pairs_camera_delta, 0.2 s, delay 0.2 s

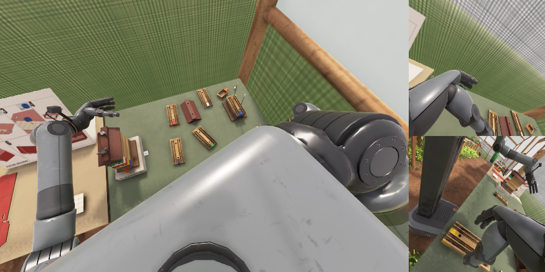R 310 47 679, 0 42 91, -96 26 -12, 72, tips 17 3 124, 28 91 125, 6 91 125, -13 40 66. L -392 -123 586, 80 -24 55, 56 61 -56, 96, tips 17 13 122, 29 -106 123, 6 -107 125, -18 -107 121. Base. Camera 692, 0 -42 -91

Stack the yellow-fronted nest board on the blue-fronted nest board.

R: position x=+0 y=+3 z=+6 rotation rx=-0.1 ry=+0.2 rz=-0.2 grip=+1 thumb thumb_x=+0 thumb_y=-1 thumb_z=+0 index index_x=+0 index_y=+0 index_z=+0 middle middle_x=+0 middle_y=+0 middle_z=+0 ring ring_x=+0 ring_y=+0 ring_z=+0 | L: position x=+0 y=+0 z=+0 | base forward=+0 left=+0 turn_left=+0.0
